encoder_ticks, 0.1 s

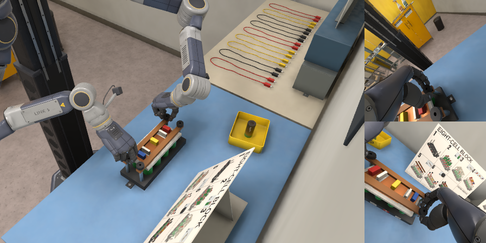R joints 75 29 -115 118 -1 -77 50, 402 -122 111, 1 2 -100, 100 -1 1, 16, tips 12 30 124, 24 61 125, 7 61 125, -10 42 56, -22 42 51. L joints 18 72 -101 65 106 -98 -133, 404 96 111, 0 0 -100, 100 -2 0, 16, tips 17 -30 124, 24 -63 125, 6 -60 125, -10 -43 56, -22 -42 51. Torso joints 722. Base. Camera 830 -519 889, -34 59 -73, 83 55 5
2906,2376,740,3385,2033,1166,2616,16,12,30,124,24,61,125,7,61,125,-10,42,56,-22,42,51,2251,2870,897,2789,3249,937,535,16,17,-30,124,24,-63,125,6,-60,125,-10,-43,56,-22,-42,51,722,0,0,2048

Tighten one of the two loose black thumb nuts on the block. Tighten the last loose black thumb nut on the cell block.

2888,2362,753,3382,2021,1144,2618,2,20,51,117,22,50,122,6,51,120,-11,43,56,-22,42,51,2246,2879,884,2796,3253,939,527,1,15,-50,117,22,-55,122,5,-51,121,-10,-43,56,-21,-41,52,722,0,0,2048
